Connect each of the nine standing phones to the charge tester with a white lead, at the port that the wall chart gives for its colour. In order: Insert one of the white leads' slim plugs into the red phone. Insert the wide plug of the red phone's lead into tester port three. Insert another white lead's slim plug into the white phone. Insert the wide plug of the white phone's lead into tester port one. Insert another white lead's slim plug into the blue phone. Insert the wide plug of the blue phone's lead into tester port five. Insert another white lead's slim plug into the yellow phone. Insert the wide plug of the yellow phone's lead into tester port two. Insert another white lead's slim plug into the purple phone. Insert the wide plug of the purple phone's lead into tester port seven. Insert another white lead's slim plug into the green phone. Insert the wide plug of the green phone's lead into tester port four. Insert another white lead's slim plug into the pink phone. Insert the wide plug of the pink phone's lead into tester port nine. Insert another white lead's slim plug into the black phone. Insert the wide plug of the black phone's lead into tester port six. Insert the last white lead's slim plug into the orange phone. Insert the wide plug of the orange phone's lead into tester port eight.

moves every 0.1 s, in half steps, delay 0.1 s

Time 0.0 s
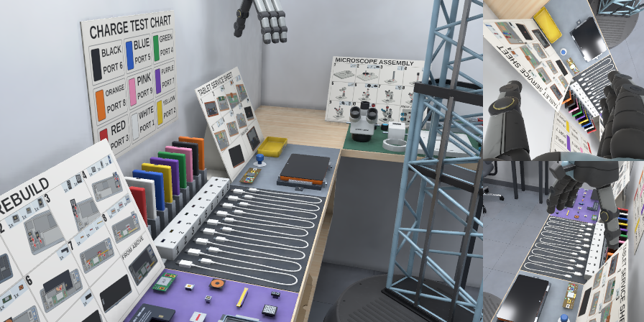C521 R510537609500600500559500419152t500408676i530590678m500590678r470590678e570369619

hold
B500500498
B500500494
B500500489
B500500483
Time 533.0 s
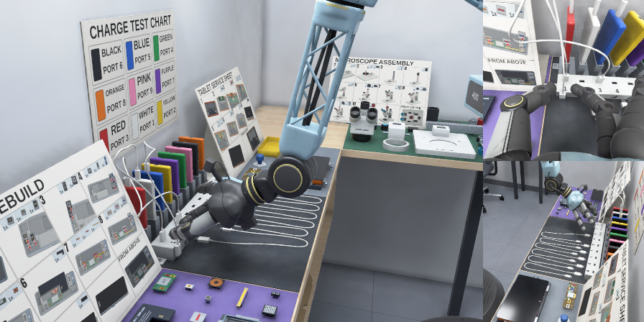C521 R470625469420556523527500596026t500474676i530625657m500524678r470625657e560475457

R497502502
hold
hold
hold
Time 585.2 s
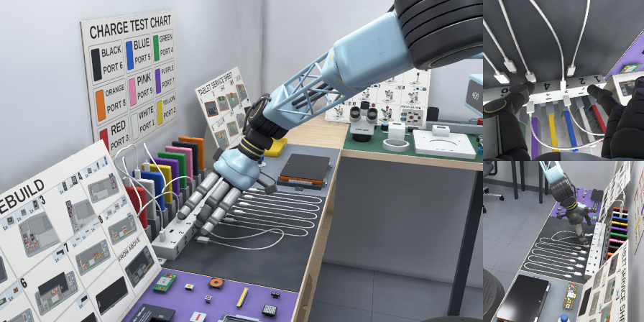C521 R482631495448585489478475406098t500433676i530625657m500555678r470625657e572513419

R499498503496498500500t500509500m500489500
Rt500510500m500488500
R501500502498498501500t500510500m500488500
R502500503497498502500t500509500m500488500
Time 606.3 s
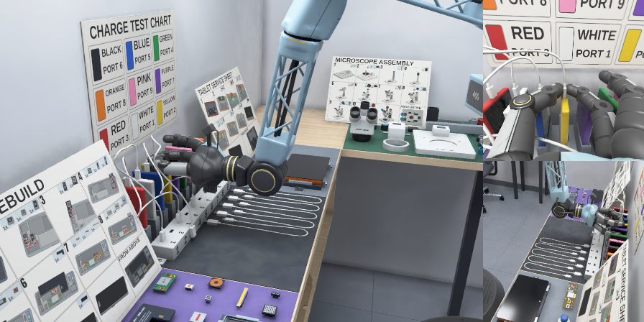C521 R450602510405501531531503595000t500490674i530573678m500513677r470572678e548491479

R499518503
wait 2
R499510503
R499504503
R499502503
hold
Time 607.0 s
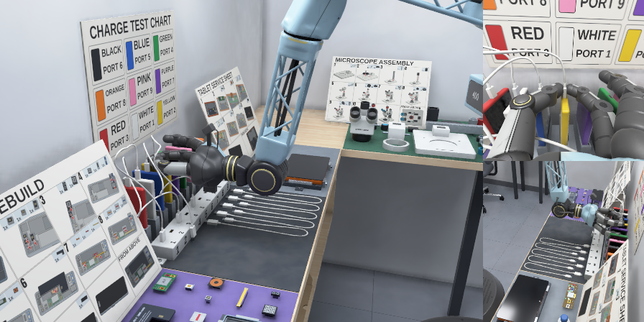C521 R450602510405501531531504595000t500490674i530573678m500513677r470572678e548490479

hold
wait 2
Rt500493500m500507499r500501500
Rt500489500m500506499r500502500
Rt500488499m500506499r500503500
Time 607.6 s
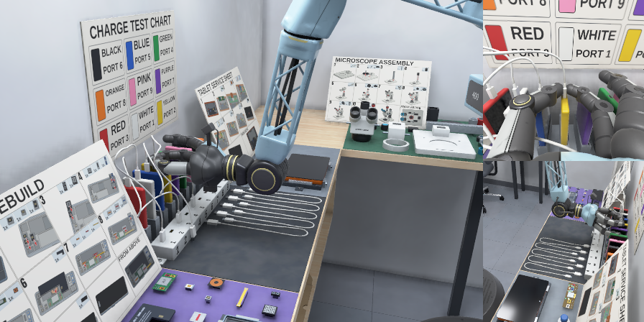C521 R450602510405502531531504595003t500488674i530573678m500514676r470572678e548490479

Rt500490500m500508500r500504500
Rt500501500m500503501r500505499
Rt500505501m500500501
Rt500507501m500497501r500505498
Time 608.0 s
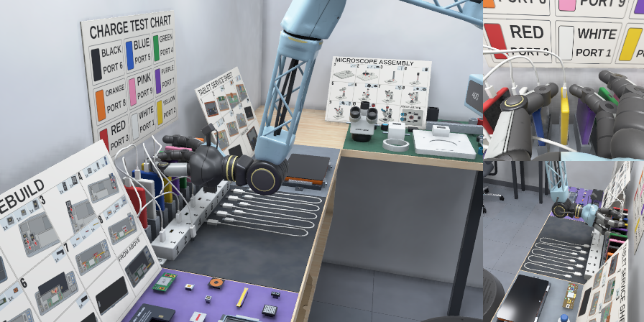C521 R450602510405502531531504595018t500479673i530573678m500521676r470572679e548490479

Rt500505500r500505497
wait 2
Rr500506498
Rr500507499
R504500502r500506500
R512498500r500504500
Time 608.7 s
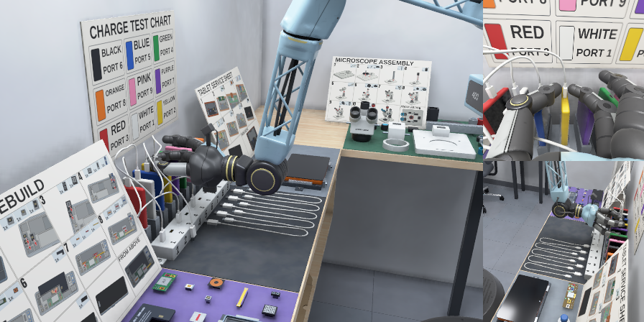C521 R450602510405502531531504595010t500485674i530573678m500518677r470572677e548490479

R521498497r500504501e505494488
R535496492
R546494488r500505500
R558490485r500504498
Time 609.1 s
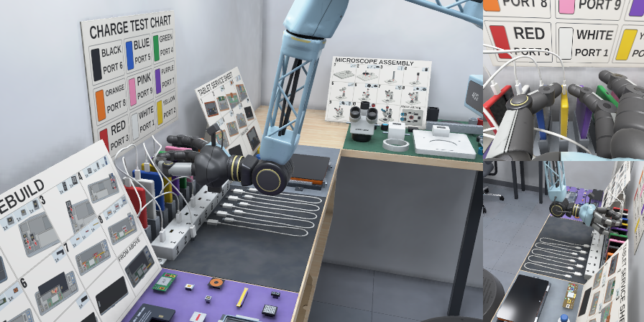C521 R454602509405502531531504595010t500485674i530573678m500518677r470573679e548489478

R559490483t500500501r500499499
R537492488r500497499
Rt500499501m500500501r500497500
R500500500t500499501
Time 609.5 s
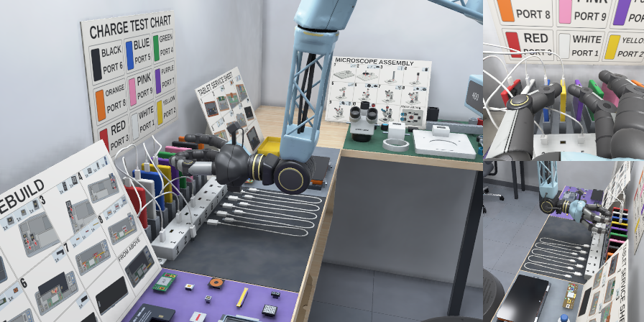C521 R465600506405502531531503595010t500485674i530573678m500518677r470575678e550485476

Rt500498501
hold
hold
R540502489499500494500t500495500i500528493m500501500r500528494e509482488
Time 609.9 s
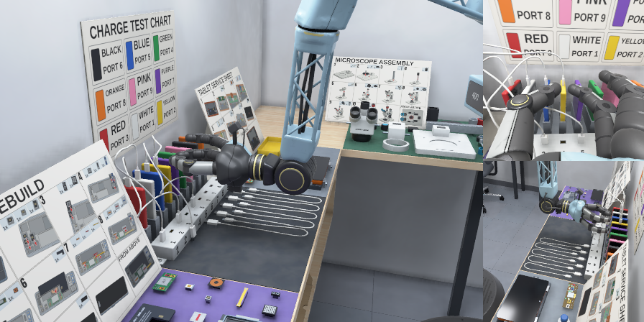C521 R465600506405502531531503595011t500484675i530573678m500518678r470573678e550485475

R579502476498500488500t500492500i500548482m500504500r500548482e519462480
R595502469498498488500t500491500i500541484m500506500r500540484e519464480
R592510471497498490500i500525486r500524486e513482479
R590520472498498492500i500510492r500510493
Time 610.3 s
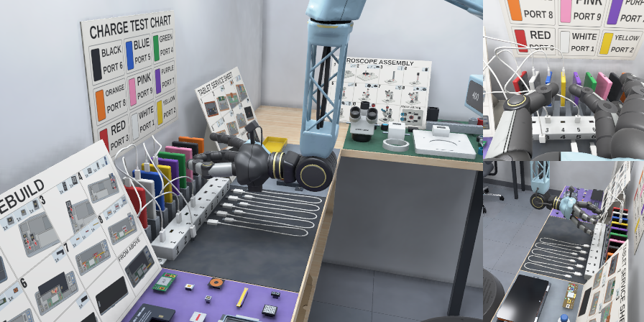C521 R479600502405509530530502595020t500478675i530613666m500521678r470613665e553480472

R591524469501498493500i500507494r500507495
R586530470499498489500r500504497
R581536473497500483500
R565538477495500475500e510484490
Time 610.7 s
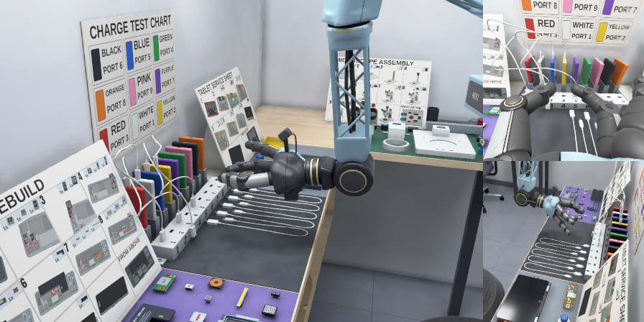C521 R498606496405516528529502596027t500474676i530624657m500524678r470624657e554480468

R546536481492498470500e514468504
R526530490490498466500e516452521
R514526497489498465500
R503520498491498464500
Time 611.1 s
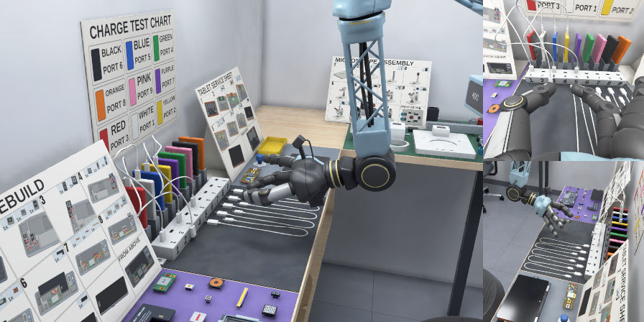C521 R508614492410536526528500596027t500474676i530625657m500524678r470625657e557475468

R500516500493498467500
R500508500494500478500
hold
hold
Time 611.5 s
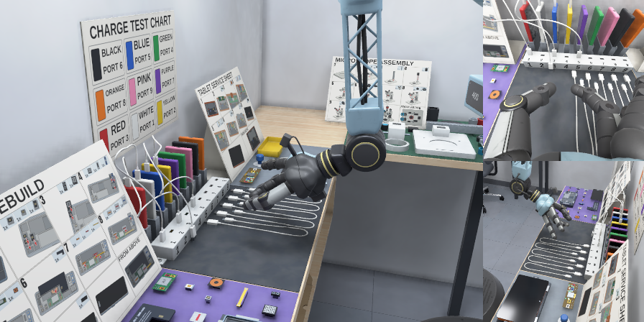C521 R509618492420555523528500596027t500474676i530625657m500524678r470625657e560465475

hold
hold
R489508476
R477516451
